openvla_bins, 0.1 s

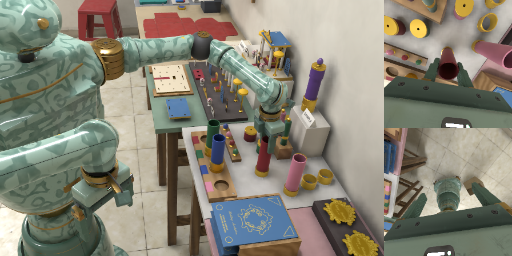R -180 188 817, -4 79 61, -62 46 -63, 110. L 247 56 1266, 5 77 64, 34 59 -74, 41. Base. Camera 941, 4 -79 -61

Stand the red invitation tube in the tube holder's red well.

128 128 128 128 128 128 255 128 120 124 128 128 128 82 128 128 128
